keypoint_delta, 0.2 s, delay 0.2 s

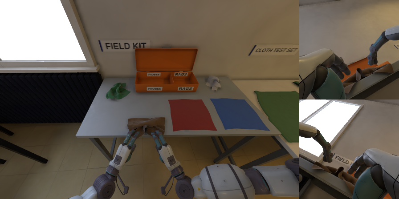R 40 637 280, -39 42 82, -19 -91 38, 87, tips 21 4 153, 30 112 155, 6 112 155. L -88 632 282, 39 41 82, -17 91 -38, 82, tips 21 -7 153, 30 -110 155, 5 -110 154. Base. Head 0 45. Camera 1445, 0 71 71, 100 0 0

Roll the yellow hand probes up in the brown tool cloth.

R502502509498490506502499498t500503500i500497500m500499500 L499503509502491506499497498t500500500i500501500 B500500500
